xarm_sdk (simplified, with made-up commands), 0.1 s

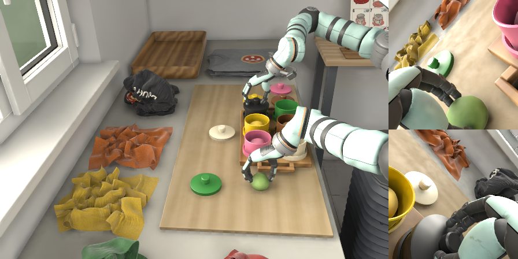R 546 -137 94, 2 1 -100, 100 0 2, 31, tips 13 21 103, 20 68 105, 5 61 104. L 544 195 41, 0 0 -100, -100 0 0, 38, tips 12 -14 105, 20 -65 105, 5 -64 106. Base. Camera 603 987 690, 12 -84 -53, -99 -11 -5
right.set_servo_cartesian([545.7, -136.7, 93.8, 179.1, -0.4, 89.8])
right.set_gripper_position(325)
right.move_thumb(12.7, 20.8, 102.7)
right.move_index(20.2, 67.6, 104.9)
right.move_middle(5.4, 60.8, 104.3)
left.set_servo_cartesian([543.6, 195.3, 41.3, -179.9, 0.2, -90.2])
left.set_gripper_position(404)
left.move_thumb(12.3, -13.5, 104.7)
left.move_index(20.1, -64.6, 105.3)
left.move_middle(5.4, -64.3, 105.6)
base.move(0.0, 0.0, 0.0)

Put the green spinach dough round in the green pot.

right.set_servo_cartesian([545.3, -137.9, 78.9, 180.0, 0.1, 89.8])
right.set_gripper_position(314)
right.move_thumb(12.7, 18.8, 103.7)
right.move_index(20.2, 62.6, 104.9)
right.move_middle(5.5, 61.9, 104.3)
left.set_servo_cartesian([545.4, 194.9, 39.7, -180.0, 0.2, -90.2])
left.set_gripper_position(246)
left.move_thumb(12.1, -19.7, 104.1)
left.move_index(19.9, -63.4, 105.0)
left.move_middle(5.3, -60.2, 104.9)
base.move(0.1, 0.2, 0.0)
